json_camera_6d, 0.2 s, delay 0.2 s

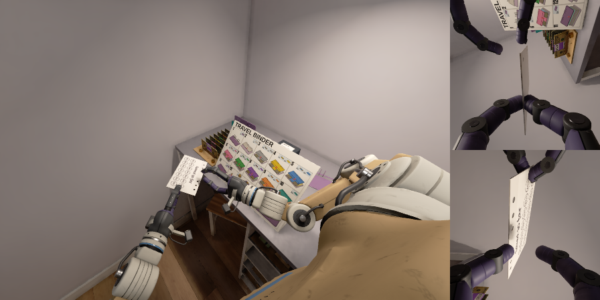R -65 90 580, -86 -29 42, -3 -79 -61, 24, tips 0 -21 146, 0 20 147. L -148 127 535, 15 -61 78, -29 73 62, 0, tips 0 4 145, 0 -6 146. Base. Head -40 39. Camera 667, 0 -78 -63
{"right": {"position": [-0.065, 0.090, 0.580], "rotation": [-0.508, 0.539, -0.672, -0.028, -0.790, -0.613], "gripper": 0.024, "thumb": [0.000, -0.021, 0.146], "index": [0.000, 0.020, 0.147]}, "left": {"position": [-0.148, 0.127, 0.535], "rotation": [0.944, 0.321, 0.071, -0.294, 0.728, 0.620], "gripper": 0.000, "thumb": [0.000, 0.004, 0.145], "index": [0.000, -0.006, 0.146]}, "base": [0.000, 0.000, 0.000], "head": [-0.701, 0.681]}

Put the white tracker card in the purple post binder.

{"right": {"position": [-0.069, 0.087, 0.573], "rotation": [-0.358, 0.595, -0.720, -0.202, -0.802, -0.562], "gripper": 0.024, "thumb": [0.000, -0.020, 0.146], "index": [0.000, 0.020, 0.147]}, "left": {"position": [-0.149, 0.126, 0.535], "rotation": [0.448, 0.745, 0.494, -0.882, 0.280, 0.379], "gripper": 0.000, "thumb": [0.000, -0.025, 0.124], "index": [0.000, 0.036, 0.112]}, "base": [0.000, 0.000, 0.000], "head": [-0.699, 0.681]}
